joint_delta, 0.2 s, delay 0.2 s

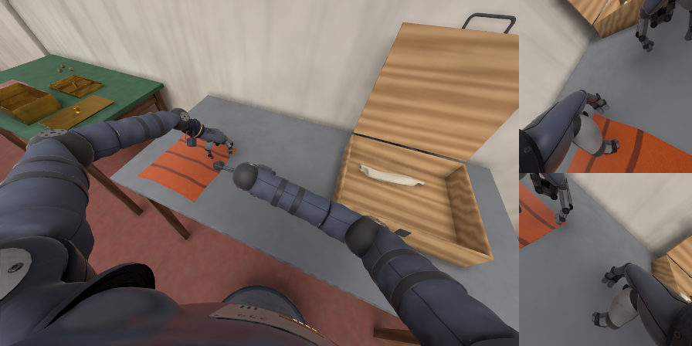R joints 49 -5 -77 83 10 -96 84, 497 124 864, 1 0 -100, 99 -16 1, 58, tips 14 10 124, 24 83 125, 6 84 126, -10 41 66, -21 39 59. L joints 72 53 -92 67 119 -44 -56, 613 324 864, 0 -1 -100, -60 80 -1, 59, tips 15 -10 124, 24 -84 126, 6 -83 126, -10 -40 66, -22 -39 60. Torso joints 733. Base. Head 15 52. Camera 123 21 1438, 60 16 -79, 26 -97 0

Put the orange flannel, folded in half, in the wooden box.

R500501501497502504498501t500499500i500500500m500501500l500500500 L500494500493500498499501t500500500i500500500m500501501r500501499l500500499 B438495596 E500500
